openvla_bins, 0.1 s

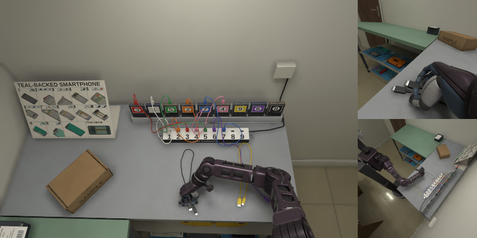R 44 364 1230, 13 89 44, -99 13 1, 5, tips 15 26 90, 16 50 92, 6 37 58, -8 34 52, -18 34 47. Base. Camera 1240, -8 -52 -85

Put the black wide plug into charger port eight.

127 126 124 128 128 128 0 128 128 128 128 127 128 128 128 127 128 128 128 128 128 128 128 128 128
